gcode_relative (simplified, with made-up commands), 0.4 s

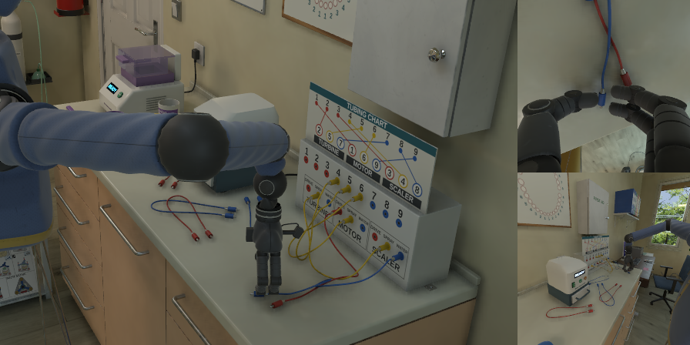R 622 -446 925, -4 -14 -99, -23 -96 14, 16, tips 0 -19 158, 15 19 159, -15 19 159. Base. Camera 80 -1747 1909, 33 84 -44, 94 -34 5

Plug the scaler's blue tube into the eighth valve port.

G91 G1 X3.9 Y-1.8 Z-17.0 A-0.4 B-0.2 C-0.2 S18.0
M100 (thumb) 0.0 -2.8 2.3
M100 (index) 0.0 0.8 1.6
M100 (middle) 0.0 0.8 1.6
